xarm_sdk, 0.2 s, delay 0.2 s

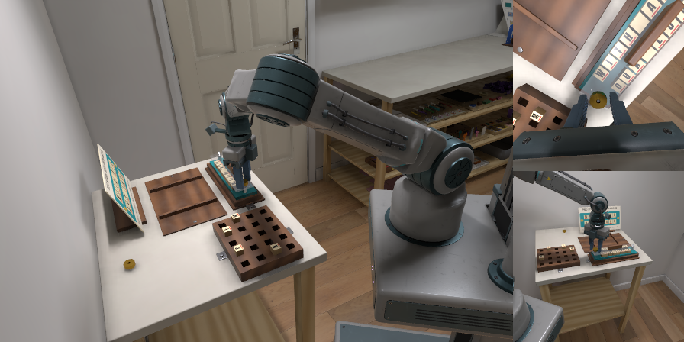R 512 -119 70, 1 0 -100, -21 -98 0, 35. Base. Camera 243 714 615, 23 -83 -51, -97 -22 -8
arm.set_servo_cartesian([512.3, -119.1, 70.0, -179.8, -0.5, -12.4])
arm.set_gripper_position(269)
base.move(0.0, 0.0, 0.0)

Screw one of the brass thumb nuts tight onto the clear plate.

arm.set_servo_cartesian([511.9, -119.8, 70.4, -180.3, -0.5, 38.8])
